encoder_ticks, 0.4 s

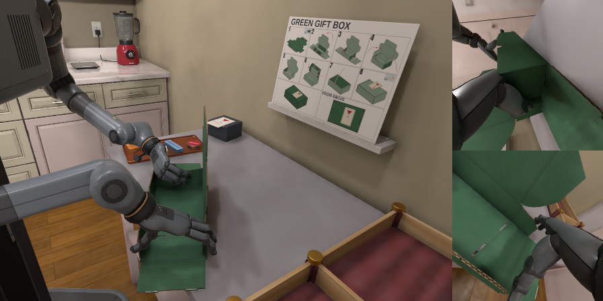R joints -11 13 -29 112 -5 -60 20, 464 -131 42, 0 1 -100, 98 19 0, 96, tips 17 -37 106, 32 130 107, 6 131 108, -20 131 104. L joints -22 38 -32 115 30 -11 -81, 448 166 37, 85 6 -53, -7 100 1, 0, tips 18 -39 122, 24 -53 125, 6 -52 124, -13 -50 121. Torso joints 760. Base. Camera 559 -601 529, 2 89 -45, 100 0 4
1920,2198,1718,3318,1988,1364,2276,96,17,-37,106,32,130,107,6,131,108,-20,131,104,1801,2482,1681,3362,2387,1918,1122,0,18,-39,122,24,-53,125,6,-52,124,-13,-50,121,760,0,0,2048

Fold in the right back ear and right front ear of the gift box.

1919,2175,1671,3293,1864,1342,2438,95,17,-37,107,32,129,106,6,131,108,-20,130,104,1804,2480,1675,3347,2388,1934,1115,0,20,-63,112,23,-37,118,6,-45,121,-13,-47,119,759,0,0,2048
